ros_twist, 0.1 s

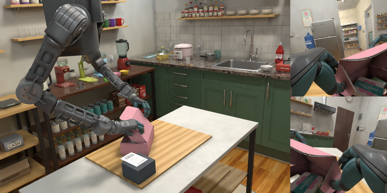R 238 -48 154, 26 56 -79, 90 16 41, 39, tips 16 21 125, 21 75 125, 4 75 126, -12 75 122. L 267 162 154, 10 -61 -79, -82 40 -41, 32, tips 13 -24 124, 21 -73 125, 4 -71 125, -13 -65 122. Base. Camera 358 -1312 768, -4 95 -32, 100 2 -7

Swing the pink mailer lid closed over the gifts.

right_twist: {linear: {x: -0.044, y: 0.002, z: -0.045}, angular: {x: 0.24, y: -0.50, z: 0.21}}
right_gripper: {position: 0.040}
right_thumb: {thumb_x: 0.000, thumb_y: 0.000, thumb_z: 0.000}
right_index: {index_x: 0.000, index_y: 0.000, index_z: 0.000}
right_middle: {middle_x: 0.000, middle_y: 0.000, middle_z: 0.000}
right_ring: {ring_x: 0.000, ring_y: 0.000, ring_z: 0.000}
left_twist: {linear: {x: -0.037, y: 0.005, z: -0.048}, angular: {x: -0.44, y: -0.42, z: -0.22}}
left_gripper: {position: 0.030}
left_thumb: {thumb_x: 0.000, thumb_y: 0.000, thumb_z: 0.000}
left_index: {index_x: 0.000, index_y: 0.000, index_z: 0.000}
left_middle: {middle_x: 0.000, middle_y: 0.000, middle_z: 0.000}
left_ring: {ring_x: 0.000, ring_y: 0.000, ring_z: 0.000}
cmd_vel: {linear: {x: 0.000, y: 0.000}, angular: {z: 0.00}}
